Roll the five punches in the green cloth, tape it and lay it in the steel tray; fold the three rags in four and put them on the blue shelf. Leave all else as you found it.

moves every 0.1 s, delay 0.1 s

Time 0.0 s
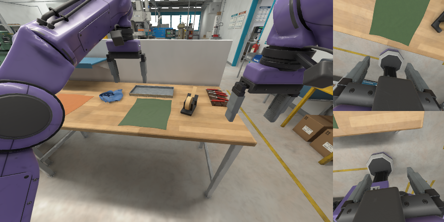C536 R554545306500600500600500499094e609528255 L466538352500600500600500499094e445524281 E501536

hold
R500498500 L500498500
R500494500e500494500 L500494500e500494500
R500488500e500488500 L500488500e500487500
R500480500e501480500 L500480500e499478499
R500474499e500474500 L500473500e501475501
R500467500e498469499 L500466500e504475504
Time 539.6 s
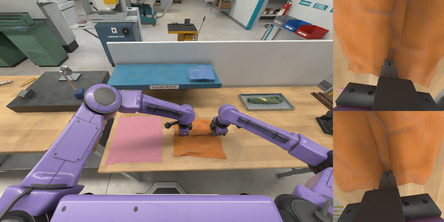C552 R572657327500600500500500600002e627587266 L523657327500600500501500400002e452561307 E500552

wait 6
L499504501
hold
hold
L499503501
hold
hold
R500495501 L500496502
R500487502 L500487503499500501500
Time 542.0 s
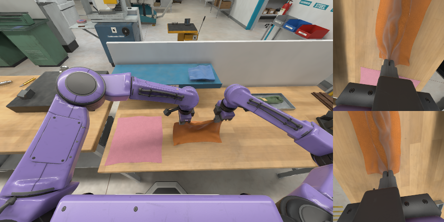C552 R570630339499600509491491599002e625581271 L520630335499600509510509401002e448544303 E500552

R483472533506492501500 L483472520505492501500
R482474534506492501500 L482475520505492501500e488487495
R481477535507492501500 L481478521506492501500
R480480537507492501500 L480481522507492502500
R479485539508491501500e480505524 L481485523508491502500
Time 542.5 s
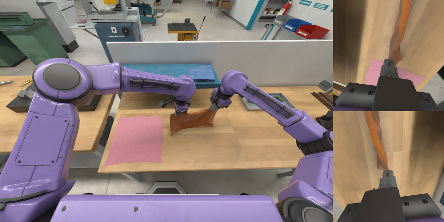C552 R564620352496599516481483597002e619581280 L514620342496599516520517403002e444539300 E500552

R480489539509491502500 L482489523509490502500
R483494534509492502500 L485493520508492502500
R487497527507493502500 L488496516507493502500
R491498517
R495499509503498501500
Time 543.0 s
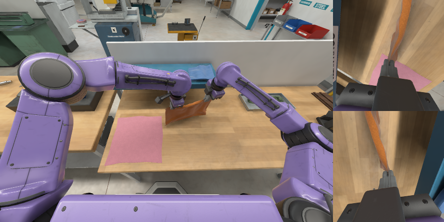C552 R557617365492597525471474592002e613582287 L508617350492596525529526408002e443535298 E500552

hold
L499500501
hold
hold
hold
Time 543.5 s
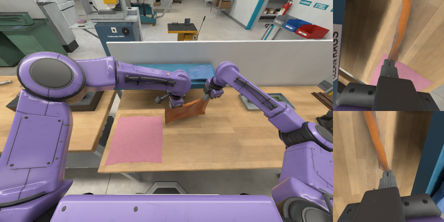C552 R557617366491596526471472592002e612583287 L507617350491596526530527408002e443535299 E500552

hold
hold
hold
hold
hold
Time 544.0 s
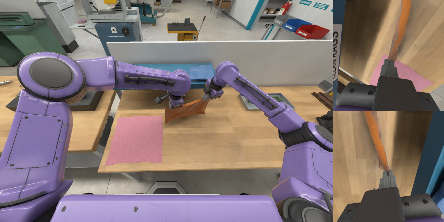C552 R557617366491596526471472592002e612583287 L507617350491596526530527408002e443535299 E500552

hold
hold
hold
hold
hold
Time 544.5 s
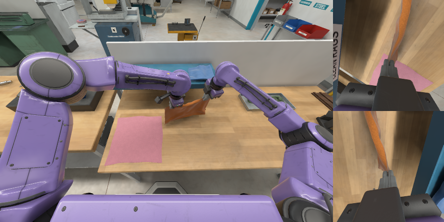C552 R557617366491596526471472592002e612583287 L507617350491596526530527408002e443535299 E500552

hold
hold
hold
hold
R501504498501500500500 L500504497501500500500
R503509494502500500500 L500509493502500500500
